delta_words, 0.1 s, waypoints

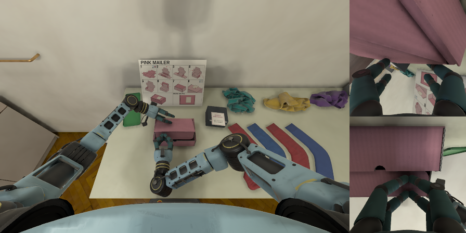R -52 577 279, -1 16 99, -100 0 -1, 0, tips 19 -5 130, 19 8 130, -19 8 129, -19 -4 129. L -40 583 413, 80 60 5, -45 54 71, 71, tips 19 44 131, 19 -43 131, -19 -44 131, -19 44 132. Base. Head 0 54. Camera 1466, 0 81 58, 100 0 0

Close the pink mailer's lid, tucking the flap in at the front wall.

R right 1 down 1 away 5 tipnear 1t500522486i500467477m500468477r500532476 L down 5 near 2 tipaway 2 cw 1 tipleft 1 open 1t500499500i500499499m500500500r500499499 B501500500
